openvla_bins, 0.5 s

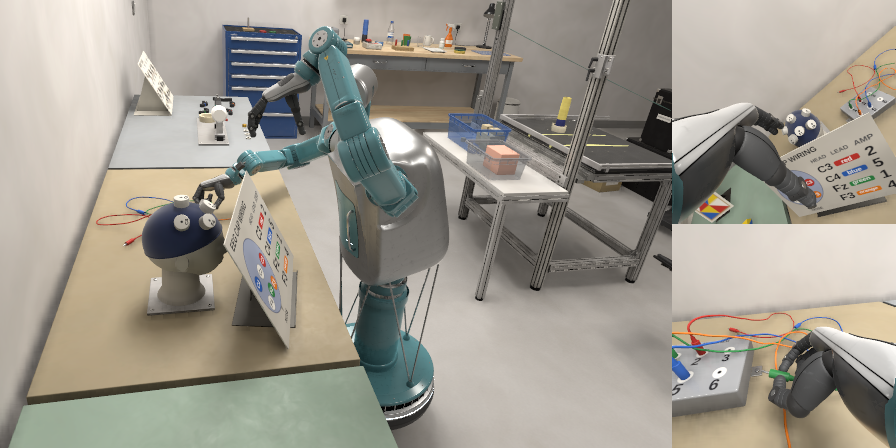R -433 -46 1701, -19 94 -29, -98 -16 14, 1, tips 18 33 107, 20 54 110, 6 44 64. L -138 -221 1221, -8 89 45, 96 -6 29, 96, tips 15 12 123, 21 -106 124, 4 -106 125. Base. Camera 793, 8 -89 -45

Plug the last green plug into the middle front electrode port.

127 110 126 129 128 127 0 128 128 128 128 128 128 128 128 128 128 128 128 128 128 128 255 128 128 128 128 128 128 128 128 128 128 128 128
